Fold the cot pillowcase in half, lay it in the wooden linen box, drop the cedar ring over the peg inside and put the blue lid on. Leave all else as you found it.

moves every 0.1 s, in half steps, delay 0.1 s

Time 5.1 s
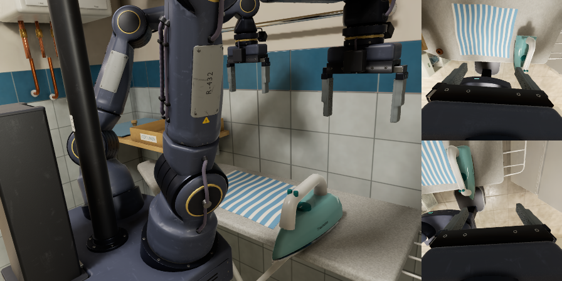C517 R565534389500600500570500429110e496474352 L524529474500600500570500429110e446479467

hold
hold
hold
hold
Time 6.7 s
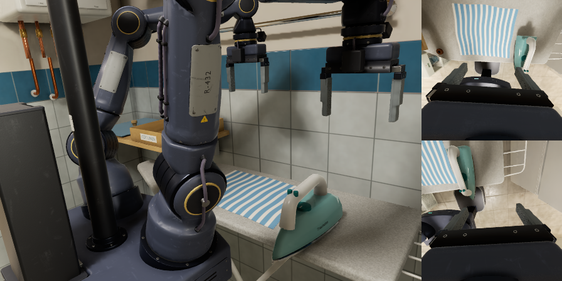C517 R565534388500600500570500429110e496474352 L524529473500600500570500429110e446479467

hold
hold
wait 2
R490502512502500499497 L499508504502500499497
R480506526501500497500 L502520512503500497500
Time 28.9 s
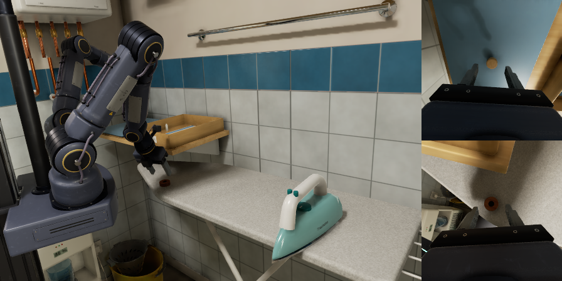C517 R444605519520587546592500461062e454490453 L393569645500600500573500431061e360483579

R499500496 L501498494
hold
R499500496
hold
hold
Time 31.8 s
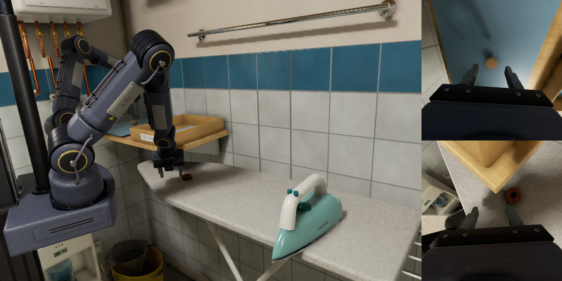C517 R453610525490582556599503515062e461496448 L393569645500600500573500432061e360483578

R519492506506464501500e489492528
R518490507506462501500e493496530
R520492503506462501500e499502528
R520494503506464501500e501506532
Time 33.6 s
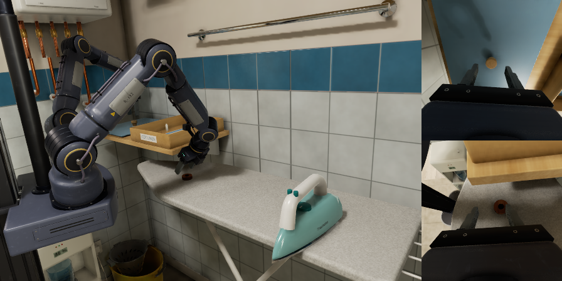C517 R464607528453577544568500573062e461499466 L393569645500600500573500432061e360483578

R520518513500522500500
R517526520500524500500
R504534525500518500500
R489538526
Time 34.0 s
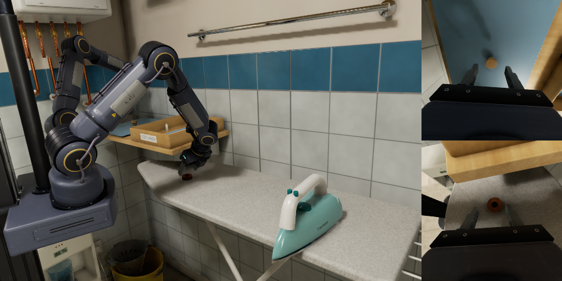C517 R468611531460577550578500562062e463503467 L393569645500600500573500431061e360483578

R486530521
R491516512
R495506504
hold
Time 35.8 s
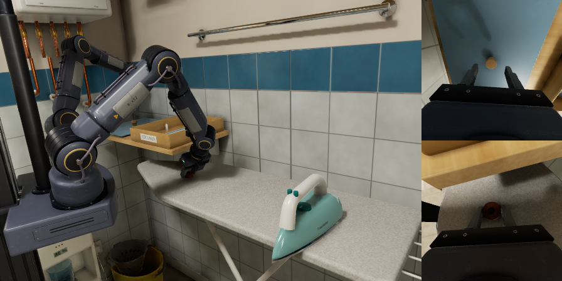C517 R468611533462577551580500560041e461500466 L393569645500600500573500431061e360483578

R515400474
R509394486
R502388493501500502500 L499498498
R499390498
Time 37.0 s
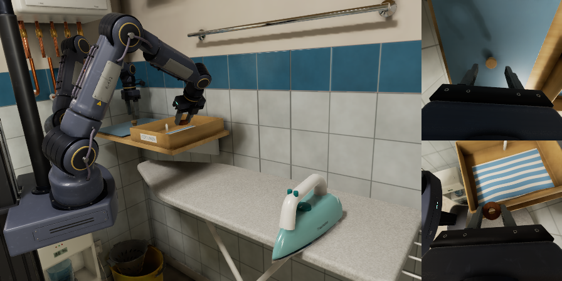C517 R464562547462577552581501558041e441483464 L393569645500600500573500431061e360483578

R457502602502502499500
R458502601e481520574
R458502601502502499500e476524578
R457502600502504499500
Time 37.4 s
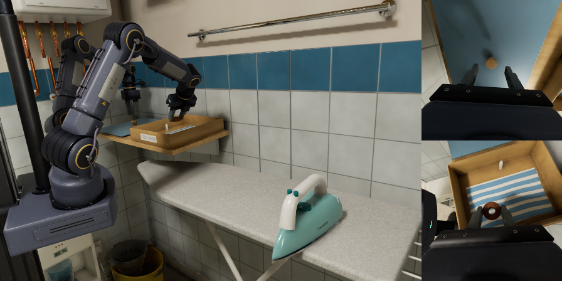C517 R455563569463577552582500557041e437487480 L393569645500600500573500431061e360483578

R459502596
R464504589
R465508586
R467508582501502502500
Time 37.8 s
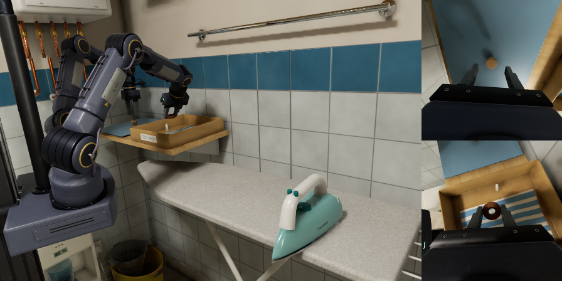C517 R447564589464577553583500556041e432495494 L393569645500600500573500432061e360483578

R469508578
R474506562502502499500
R480504543502502499500
R488500524
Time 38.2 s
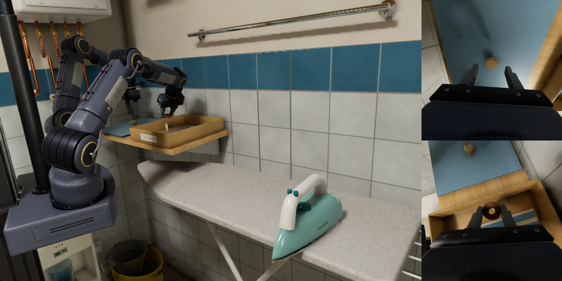C517 R441566605465577553583500555041e429503505 L393569645500600500573500431061e360483578

hold
hold
hold
hold
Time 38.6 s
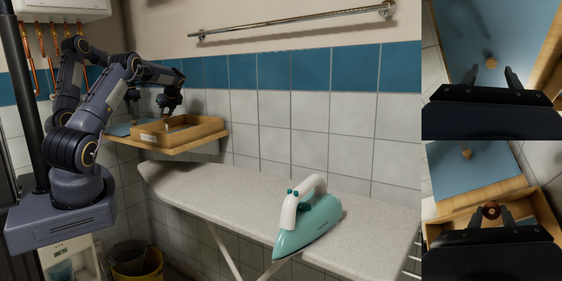C517 R440566607465577554584500555041e429504506 L393569645500600500573500431061e360483578

hold
R499508496
R499518496
R500530497
R502534496
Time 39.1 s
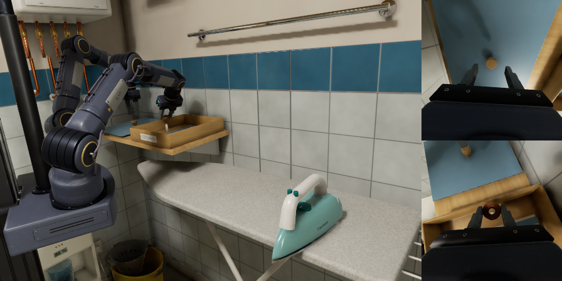C517 R440570607465577554584500555041e429505506 L393569645500600500573500432061e360483578

R502534496
R500530497
R498530497
R498530497
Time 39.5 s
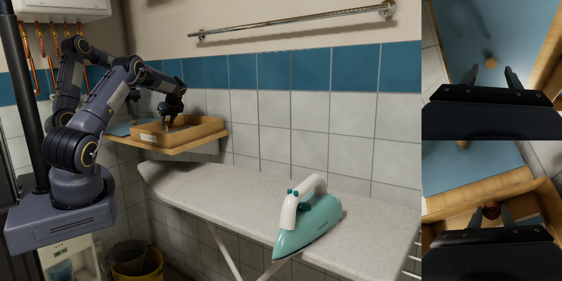C517 R440577607465577553584500555041e430508508 L393569645500600500573500431061e360483578

R499524496
R499516496
R500508497
hold
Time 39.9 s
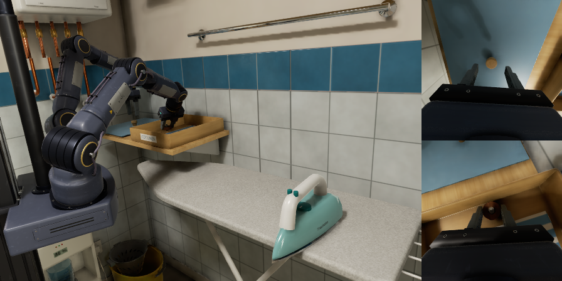C517 R440581607465577554584500555041e431509508 L393569645500600500573500431061e360483578

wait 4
R499496496
hold
hold
hold
R499498496500500500514
hold
hold
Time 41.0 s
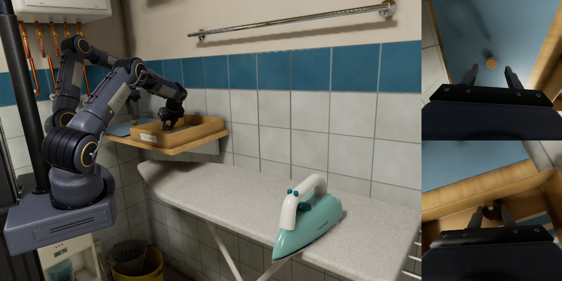C517 R440581607465577553584500555041e431509508 L393569645500600500573500431061e360483578

hold
hold
hold
R499492496
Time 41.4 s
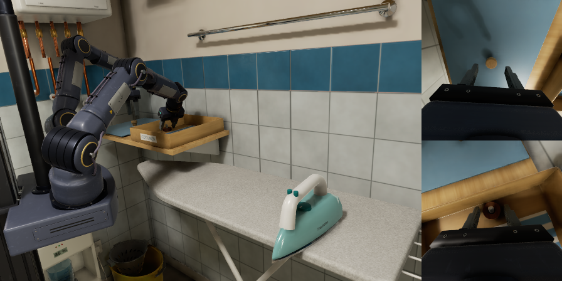C517 R440581607465577553584500555055e431509508 L393569645500600500573500431061e360483578

R503480490
R512464476
R521446462
R533438448
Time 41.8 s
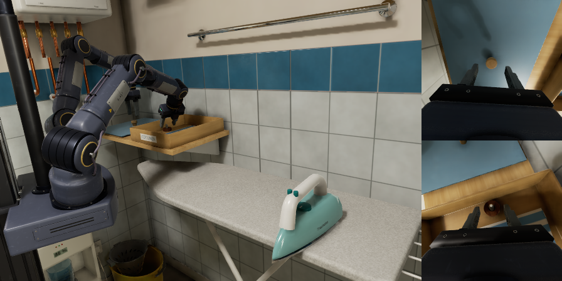C517 R443575603465577554584500555055e431504504 L393569645500600500573500431061e360483578

R544438435
R551446424500502500500
R555452419499504498500
R560460413496508498500
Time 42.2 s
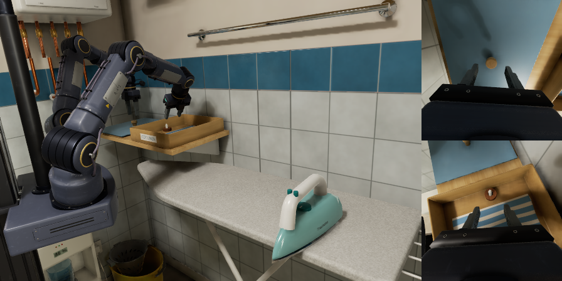C517 R454563588466577554585500553055e433494493 L393569645500600500573500431061e360483578

R564468412493512498500
R566474411490514497500
R566478411489514496500e507476452
R567478410489516496500
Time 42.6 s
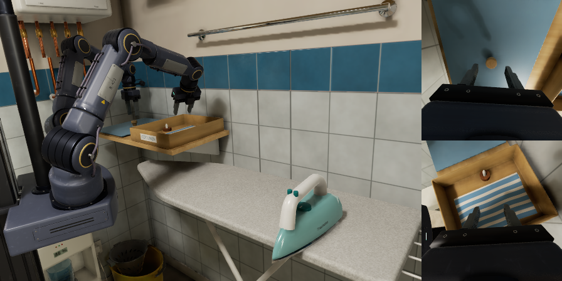C517 R467557570473581552589501545055e434487482 L393569645500600500573500432061e360483578

R569478409489516496500
R566478411491516494500
R564478415491516494500e493486478
R552482429492512496500
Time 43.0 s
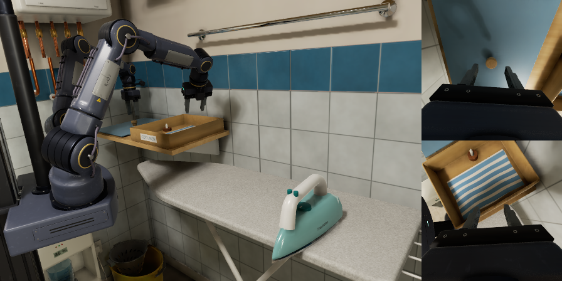C517 R482553551482585550594500533055e434483474 L393569645500600500573500431061e360483578

R536488451493508498500
R522492469
hold
R499498496
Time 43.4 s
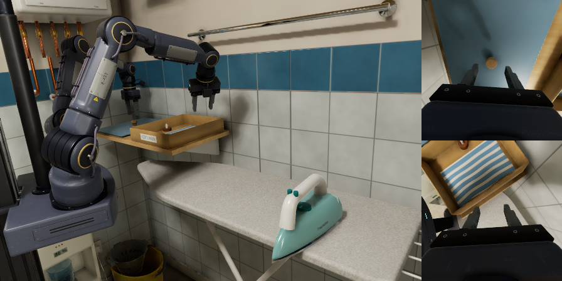C517 R488551545485587548595500530055e434482472 L393569645500600500573500432061e360483578

hold
R498498497500502500500
hold
hold
hold
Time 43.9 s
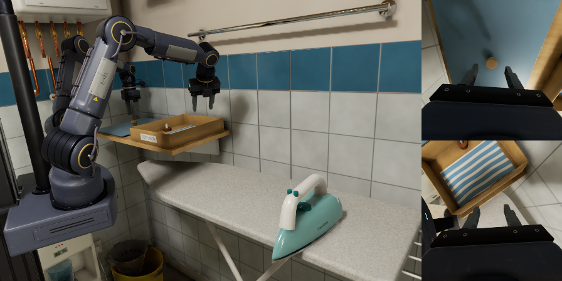C517 R487551544485587547596500529055e434482472 L393569645500600500573500431061e360483578

L498514497
L498532497
R499500498 L498550497
L499554496
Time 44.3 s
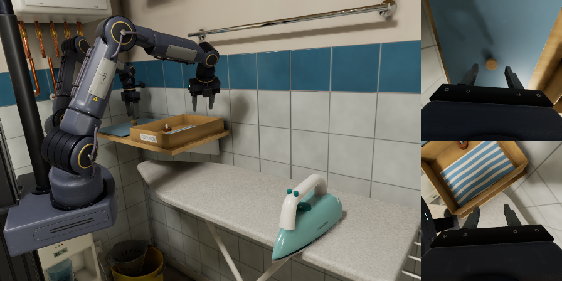C517 R487551545485587547596500529055e434482472 L392574645500600500573500432061e362484580

L499540496
L499522496
L498508497
L498502497
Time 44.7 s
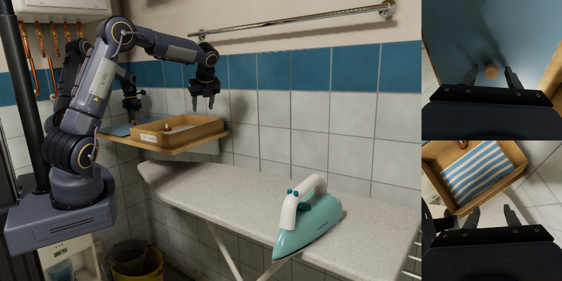C517 R487551545485587547596500529055e434482472 L393582645500600500573500431061e363486582

hold
hold
hold
L500496497500500500460
L500496497500500500460
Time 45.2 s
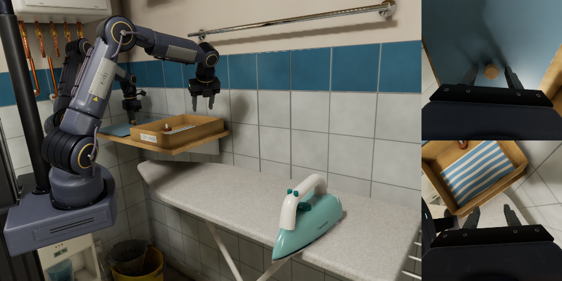C517 R487551545485587547596500529055e434482472 L392582645500600500573500432061e363486582

L500498497500500500460
hold
L499498498500500500460
L498498497500500500460
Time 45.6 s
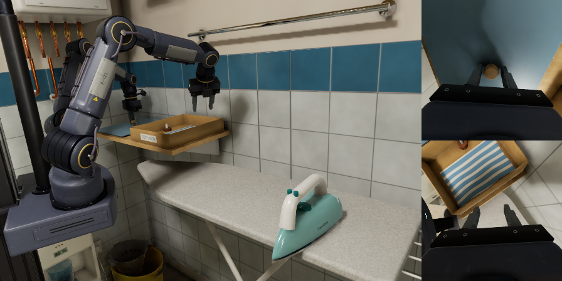C517 R487551545485587547596500529055e434482472 L392582645500600500573500432031e363486582

L498498497500500500469
hold
L499492496
L499484496
L504464492
L512440483
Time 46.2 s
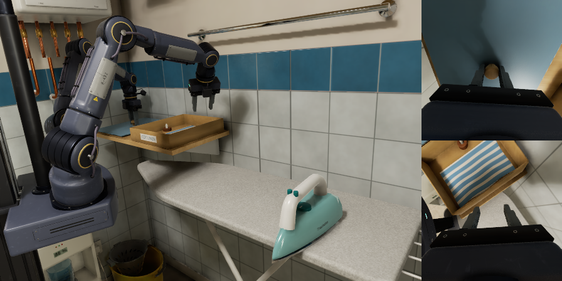C517 R487551545485587547596500529055e434482472 L392580644500600499573500432031e362485581

R499498496 L522422473
L534414462
L547428450
L561454437
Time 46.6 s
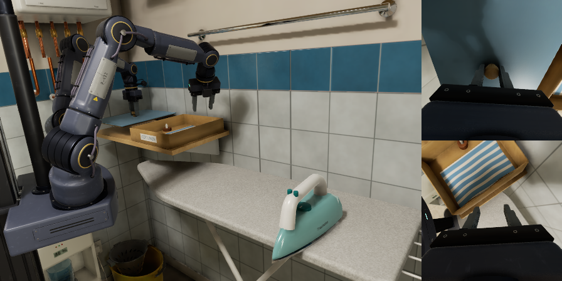C517 R487551545485587547596500529055e434482472 L398565638500600500573500432031e359480574

L571474427500500500500
L575488424
L580492420
L580494420
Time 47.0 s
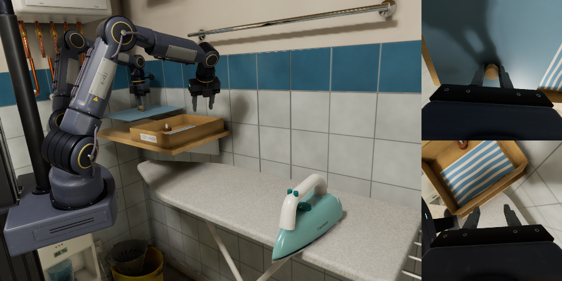C517 R487551545485587547596500529055e434482472 L414560624500600500573500432031e361479570

L580494420
L583494418
L580494423
L578496424
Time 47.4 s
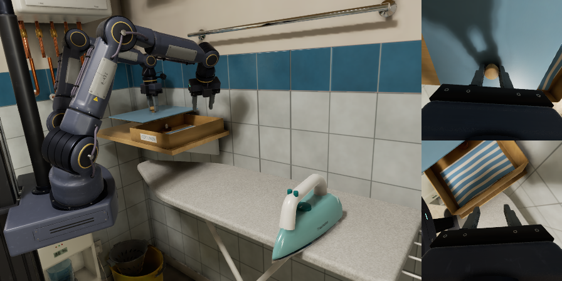C517 R487551545485587547596500529055e434482472 L431560607500600500573500432031e368479568

L572500429
L569504431
L561508442
L556510448
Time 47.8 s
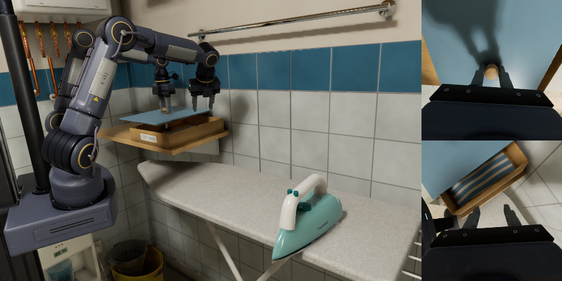C517 R487551545485587548596500529055e434482472 L447561593500600500573500432031e377480566

L546510458
L532506469
L517502482
hold
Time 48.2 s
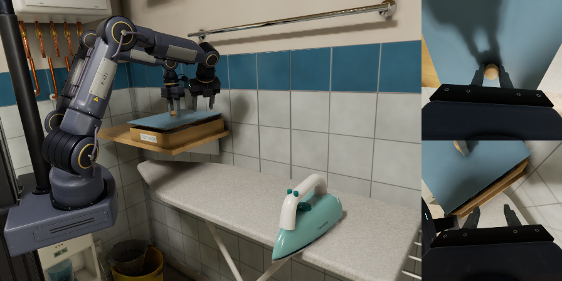C517 R488551545485587548596500529055e434482472 L456563585500600500573500432031e383482565

hold
hold
hold
hold
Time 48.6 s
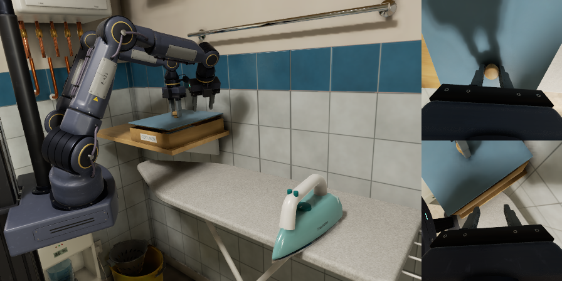C517 R487551545485587548596500529055e434482472 L456564585500600500573500432031e384482565

hold
hold
L496496498
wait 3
L499500498
L500504500
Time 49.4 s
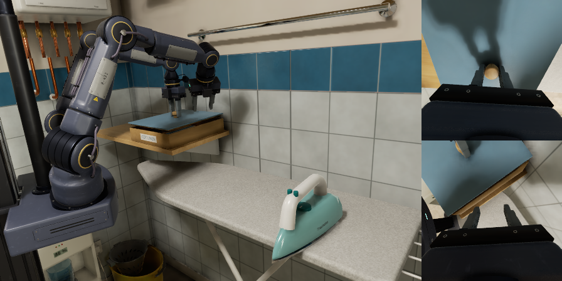C517 R487551545485587548596500529055e434482472 L456564585500600500573500432031e383482565

L500508500
L499512498
L498514497
L497514500
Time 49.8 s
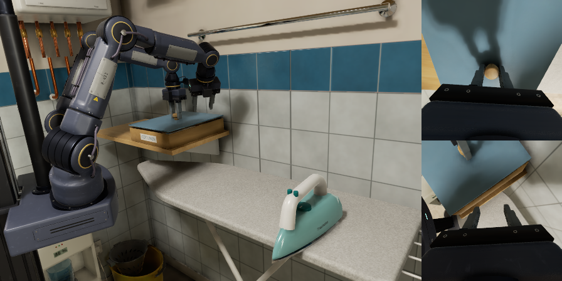C517 R487551545485587548596500529055e434482472 L456567585500600500573500432031e384482565

L499510498
L498506497
hold
L498502497
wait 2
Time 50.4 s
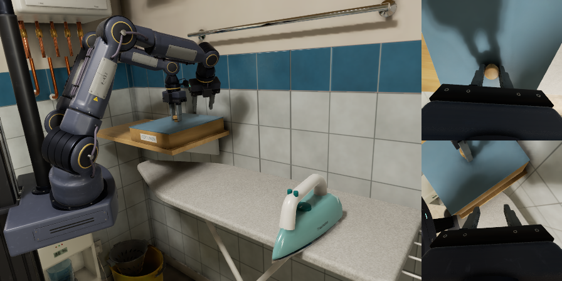C517 R487551544485587548596500529055e434482472 L456568585501600500573500432031e385483566

hold
L498504497500500500525
hold
hold
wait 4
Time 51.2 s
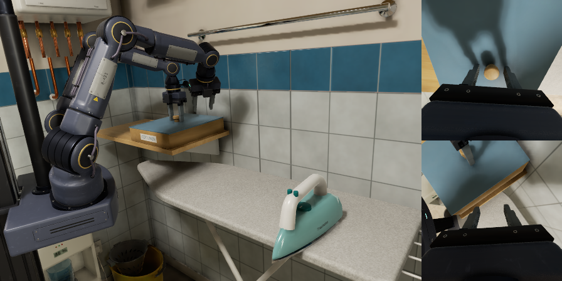C517 R487551544485587548596500529055e434482472 L456569585500600500573500432056e385483566

hold
L499490498
L499474498
L495452494
L488428487
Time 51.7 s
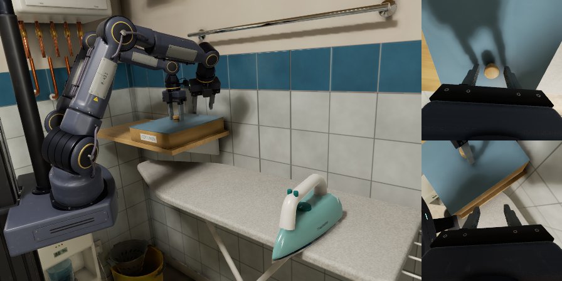C517 R487551545485587548596500529055e434482472 L456566585500600500573500432056e383482565

L479412478
L472412469
L472426469
L476446475
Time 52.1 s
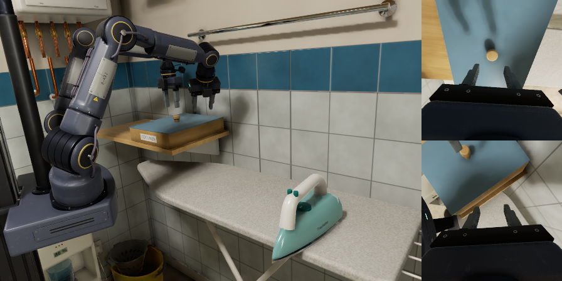C517 R487551544485587548596500529055e434482472 L452548580501600500573499432056e375478562

L486472485
L494488495
hold
hold
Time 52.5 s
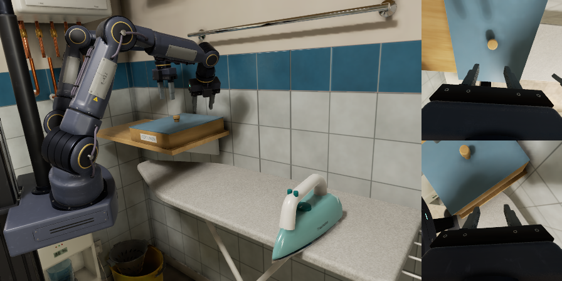C517 R487551544485587548596500529055e434482472 L449543578500600500573500432056e373477561

L498500497
hold
hold
hold
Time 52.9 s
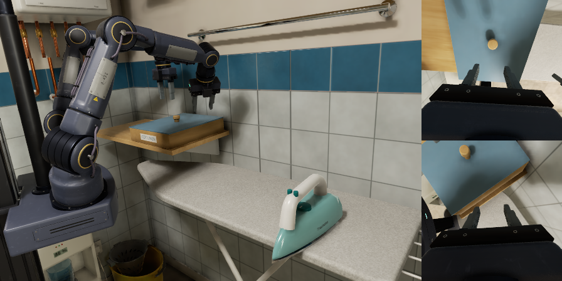C517 R487551544485587548596500529055e434482472 L449543578500600500573500432056e373477561

hold
hold
hold
hold
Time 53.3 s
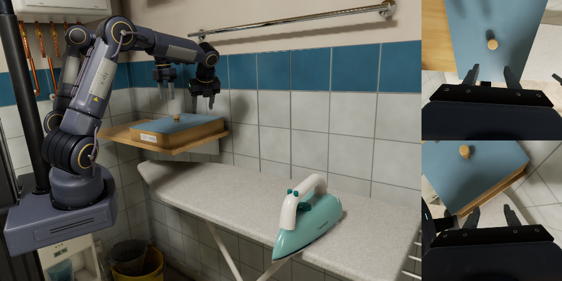C517 R487551545485587548596500529055e434482472 L449543578500600500573500432056e373477561

done
